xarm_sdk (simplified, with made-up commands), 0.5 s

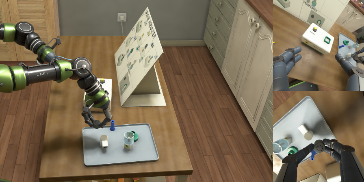R 475 -302 89, 0 0 -100, -55 84 0, 21, tips 0 -19 145, 12 19 146, -12 19 147. L 506 -24 152, 56 -43 -71, -27 -90 33, 90, tips 0 54 146, 12 -53 146, -12 -53 146. Base. Camera -55 -1148 980, 52 62 -59, 79 -61 6
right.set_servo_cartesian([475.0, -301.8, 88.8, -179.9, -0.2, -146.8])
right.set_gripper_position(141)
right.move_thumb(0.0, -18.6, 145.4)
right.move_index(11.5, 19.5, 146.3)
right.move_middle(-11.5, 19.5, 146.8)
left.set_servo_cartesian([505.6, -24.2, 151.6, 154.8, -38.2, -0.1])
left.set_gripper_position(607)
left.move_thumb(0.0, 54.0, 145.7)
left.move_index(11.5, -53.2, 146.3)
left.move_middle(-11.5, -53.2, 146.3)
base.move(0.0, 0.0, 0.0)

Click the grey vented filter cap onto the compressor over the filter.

right.set_servo_cartesian([567.1, -177.4, 114.6, -180.2, 0.3, -124.9])
right.set_gripper_position(41)
right.move_thumb(0.0, -9.0, 142.2)
right.move_index(11.5, 13.1, 144.2)
right.move_middle(-11.5, 10.5, 144.0)
left.set_servo_cartesian([505.5, -24.2, 151.7, 154.8, -38.2, -0.1])
left.set_gripper_position(606)
left.move_thumb(0.0, 53.7, 145.0)
left.move_index(11.5, -53.3, 146.2)
left.move_middle(-11.5, -53.3, 146.2)
base.move(-0.1, 0.1, 0.0)
